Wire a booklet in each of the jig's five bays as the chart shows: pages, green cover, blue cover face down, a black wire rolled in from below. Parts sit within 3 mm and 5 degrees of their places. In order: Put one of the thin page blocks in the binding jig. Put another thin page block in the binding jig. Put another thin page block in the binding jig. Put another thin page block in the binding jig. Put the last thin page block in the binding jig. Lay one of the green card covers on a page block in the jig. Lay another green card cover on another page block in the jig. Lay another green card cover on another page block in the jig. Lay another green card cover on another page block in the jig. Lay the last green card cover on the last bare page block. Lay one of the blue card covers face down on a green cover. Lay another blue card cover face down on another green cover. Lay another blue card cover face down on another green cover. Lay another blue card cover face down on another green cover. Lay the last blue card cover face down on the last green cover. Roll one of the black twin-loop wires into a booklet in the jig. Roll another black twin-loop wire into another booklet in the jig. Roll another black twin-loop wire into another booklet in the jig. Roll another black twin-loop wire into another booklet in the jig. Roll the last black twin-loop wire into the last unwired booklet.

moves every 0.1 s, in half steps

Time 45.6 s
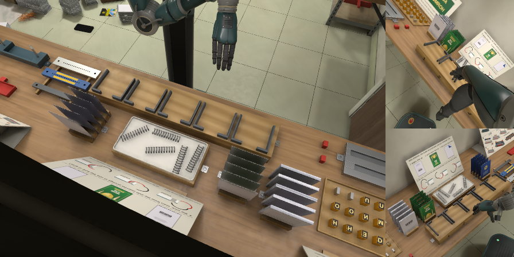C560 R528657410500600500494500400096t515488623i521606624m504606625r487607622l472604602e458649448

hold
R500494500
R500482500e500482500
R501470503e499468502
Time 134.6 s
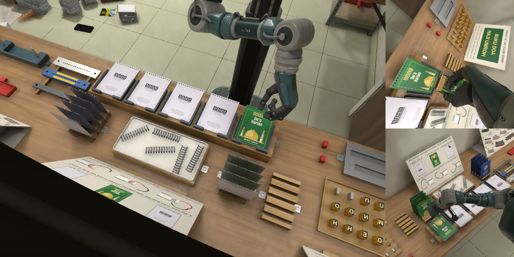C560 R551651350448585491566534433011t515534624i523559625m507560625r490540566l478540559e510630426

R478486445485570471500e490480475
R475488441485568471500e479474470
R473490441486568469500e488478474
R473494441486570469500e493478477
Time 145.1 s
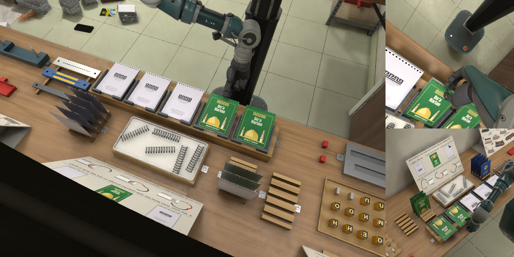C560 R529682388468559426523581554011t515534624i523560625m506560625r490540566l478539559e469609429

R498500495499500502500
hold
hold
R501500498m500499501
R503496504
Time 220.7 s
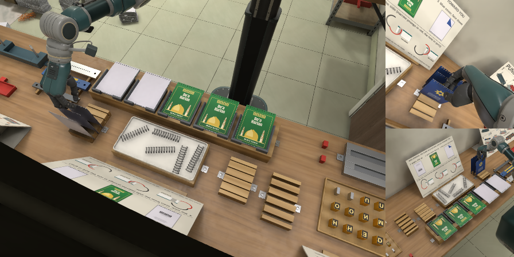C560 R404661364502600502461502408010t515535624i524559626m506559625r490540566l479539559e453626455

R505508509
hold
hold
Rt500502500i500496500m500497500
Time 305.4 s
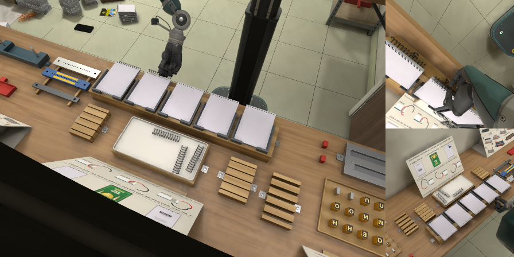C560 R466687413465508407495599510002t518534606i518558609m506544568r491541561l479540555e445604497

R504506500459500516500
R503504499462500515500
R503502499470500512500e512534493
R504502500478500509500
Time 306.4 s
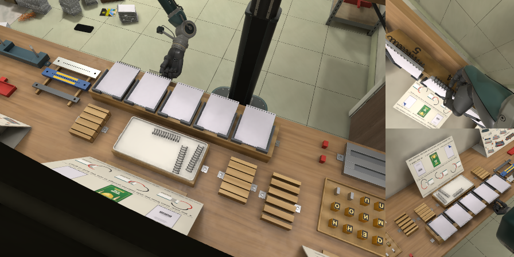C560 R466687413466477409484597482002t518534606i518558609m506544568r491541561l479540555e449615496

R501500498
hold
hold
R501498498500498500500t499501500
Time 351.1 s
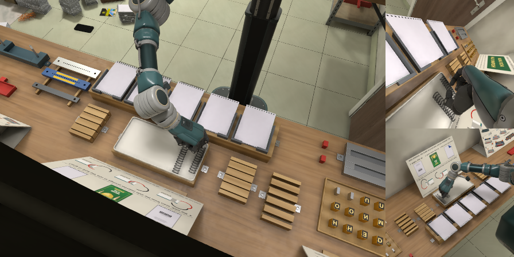C560 R499679336499598479600500496002t518536606i518562607m506543571r490540563l479540557e467618422

R589476583503434499500i500496501m500500505e491496505
R589484583503432499500t500501500i501495500r500500502e501500498
R591492583503430499500t500501500i501495500
R591496583501430498500t500501500i501495500
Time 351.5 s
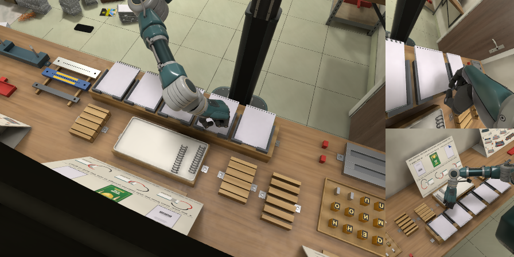C560 R519676354509598482589500545000t518537607i519556608m506543574r490540566l479539560e466618423

R593500584501430498500t500502500i500495500
R590504585502430501500t500502500i500495500
R585512583502432501500t500504500e534508474
R576516576503438499500t500504500e534508474
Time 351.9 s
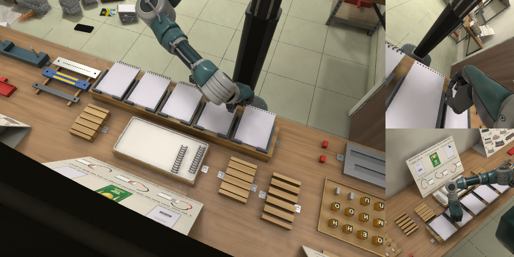C560 R537678372516598489556500583000t518540607i519552609m507543574r490540566l479539560e472621419

R556516555501454498500t500500499i500498499
R535514534501472498500t500502498i501496498m500500498r500500498l500500499
R516508519502488501500m500500497r500500497l500500497
Rm500500497r500500497
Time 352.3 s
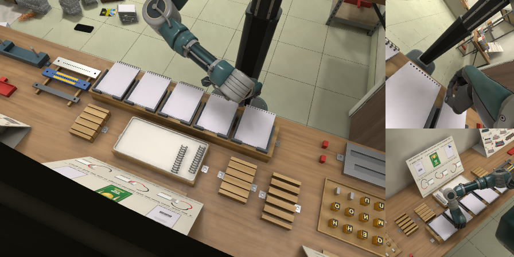C560 R544680378518598493540500592000t517540606i519551608m507543573r490540565l478539558e476623416

R504498502500500500500m500500497r500500497l501500497
Rm500500497r500501498l501501498
R502496501
R496484498500506500500t500499499i499503499m499500500r500501500l500500501
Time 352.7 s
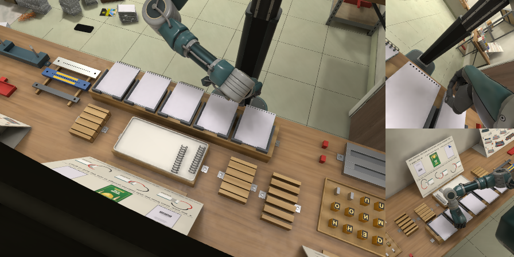C560 R544680378519598493540499592000t517540606i519551608m507543569r490541562l479540555e476623416

R490466493502516501500t500492501i498511500m500500502r500500502
R472446480503534504500t500487501i498516500r500501503
R452436466505552504500t500487501i498514500m500500502r500500502l500500502
R435448451505566504500m500500502r500500502
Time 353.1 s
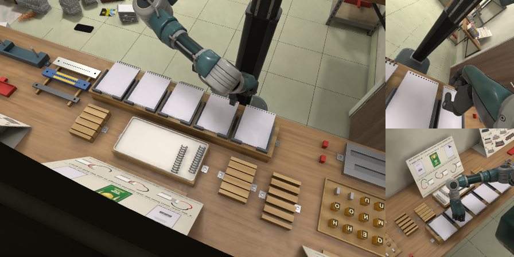C560 R535668372514599490565498576013t517527607i517567608m506543571r490541564l479540558e469619419

R423468439505572504500t500497499m500500503l500500502e457476530
R416486429503574504500e463478527
R414500421500574504500r500499501
R412514416500572504500
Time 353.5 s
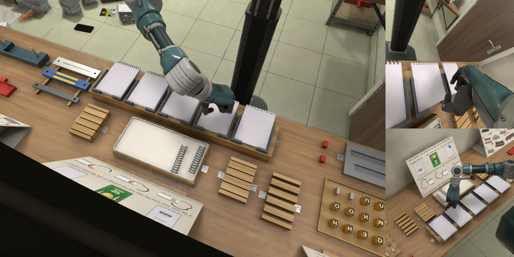C560 R516666356505599487596499530015t517525606i517568608m507543574r490540566l478540559e461614425

R413524412498568504500
R418534412496564503500
R422542414494560504500e513506486
R431552416495550502500e527508475
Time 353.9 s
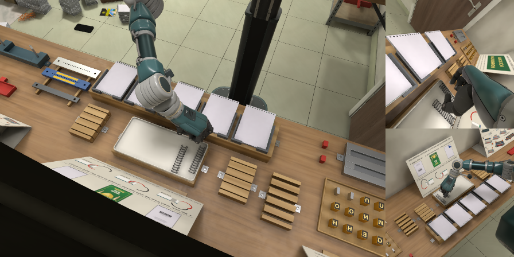C560 R499672339498599486599500488015t517525606i517568608m507543574r490540566l478540559e462615425

R441556423495540502500e540512464
R461550443495524502500
R479536465496510503500
R494520484
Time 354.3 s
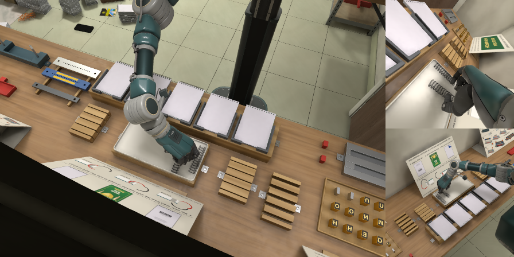C560 R488683326495599485595500467015t517525606i517568608m507543574r490540566l478540559e470617418

hold
hold
hold
hold
hold
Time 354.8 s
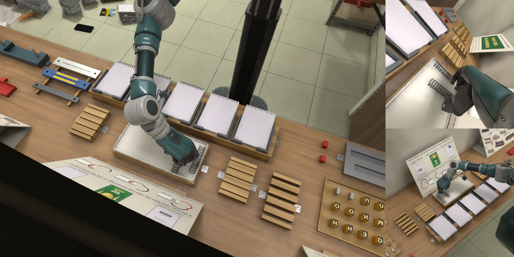C560 R488683326494599484595500468015t517525606i517568608m507543574r490540566l478540559e471617417

R503506504500502500500
R501514503
R499524502498502499500
R500528500498502499500
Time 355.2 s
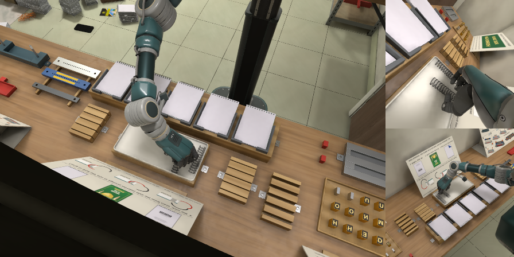C560 R488686326495599484594499467015t517525606i517568608m507543574r490540566l478540559e472619417

R499524502500502500500
R501516503
hold
hold
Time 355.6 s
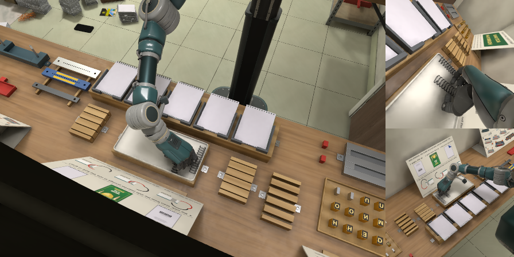C560 R488691326495599484594499466015t517525606i517568608m507543574r490540566l478540559e474620416

Rt500502500i500497500
Rt500505500i500495500
hold
Ri501495500
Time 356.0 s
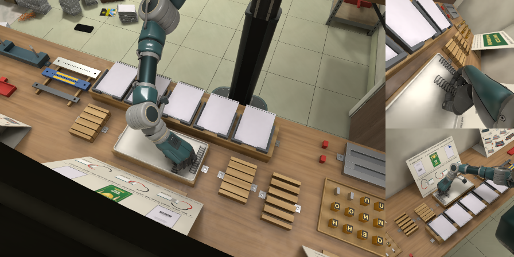C560 R487691326495599484594499466010t517529606i518564608m507543574r490540566l478540559e474620416

Rt500502500i501495500
Rt500499500i500499500
Ri500499499m500500499r500501499
Rt500500499m500500497r500500497l501500498
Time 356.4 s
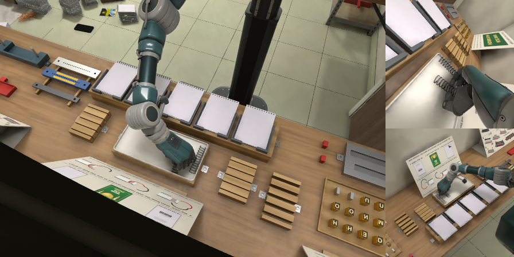C560 R487690326495599484594499466009t517529606i518562608m507543574r490540566l478540559e474620416

Rt500503499i500497499
Rm500500497r500500497l500500497
Rm500500497
Rr500501498l500500498
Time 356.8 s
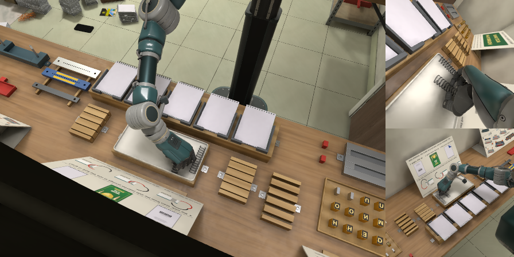C560 R487690326495599484594499466007t517530606i518562608m507543570r490540562l479540556e474620416

hold
hold
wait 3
R501500503
hold
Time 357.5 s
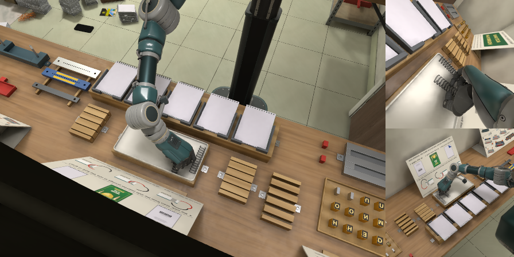C560 R487690326495599484594499466007t517531606i518562608m507543569r491541561l479540555e474620416

hold
hold
R505492503
R506482505500498500500
R517464515500492500500
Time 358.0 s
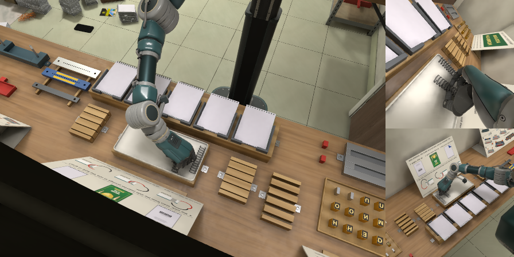C560 R488689326495599484594499466007t517531606i518562608m507543569r491541561l479540555e473620417

R535452530500482500500
R554452550500464500500e471486519
R567458563500450500500
R576468568501442498500
